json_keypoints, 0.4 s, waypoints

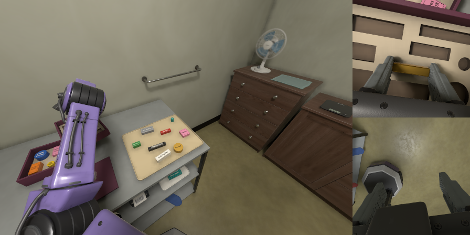R 487 -470 303, 0 0 -100, 0 -100 0, 94. L 349 712 131, -35 12 -93, 33 94 0, 60. Base. Camera 129 35 596, 70 31 -65, 40 -92 0
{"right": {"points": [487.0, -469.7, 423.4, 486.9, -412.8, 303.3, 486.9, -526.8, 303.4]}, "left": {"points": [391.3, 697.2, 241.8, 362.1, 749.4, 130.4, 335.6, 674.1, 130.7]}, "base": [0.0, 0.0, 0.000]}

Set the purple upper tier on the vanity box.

{"right": {"points": [486.3, -470.3, 423.4, 486.3, -413.4, 303.4, 486.3, -527.4, 303.4]}, "left": {"points": [336.6, 734.0, 245.2, 286.6, 761.6, 133.8, 298.6, 691.5, 133.7]}}
